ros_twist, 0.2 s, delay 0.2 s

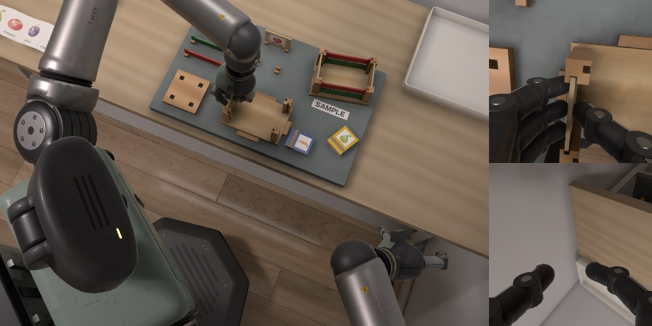R 574 -283 236, 76 -22 -62, -37 63 -68, 27, tips 0 -23 145, 23 102 129, 0 21 146, -23 102 129. L 443 269 95, -7 10 -99, 58 -80 -12, 1, tips 0 10 145, 23 -9 147, 0 -9 147, -23 -9 147. Base. Camera 204 -191 1235, 15 25 -96, 86 -52 0

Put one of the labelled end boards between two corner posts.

right_twist: {linear: {x: 0.000, y: 0.000, z: 0.000}, angular: {x: 0.00, y: 0.00, z: 0.00}}
right_gripper: {position: 0.027}
right_thumb: {thumb_x: 0.000, thumb_y: 0.000, thumb_z: 0.000}
right_index: {index_x: 0.000, index_y: 0.000, index_z: 0.000}
right_middle: {middle_x: 0.000, middle_y: 0.000, middle_z: 0.000}
right_ring: {ring_x: 0.000, ring_y: 0.000, ring_z: 0.000}
left_twist: {linear: {x: 0.000, y: 0.000, z: 0.000}, angular: {x: 0.00, y: 0.00, z: 0.00}}
left_gripper: {position: 0.017}
left_thumb: {thumb_x: 0.000, thumb_y: 0.037, thumb_z: -0.001}
left_index: {index_x: 0.000, index_y: -0.021, index_z: 0.000}
left_middle: {middle_x: 0.000, middle_y: -0.021, middle_z: 0.000}
left_ring: {ring_x: 0.000, ring_y: -0.021, ring_z: 0.000}
cmd_vel: {linear: {x: 0.000, y: 0.000}, angular: {z: 0.00}}
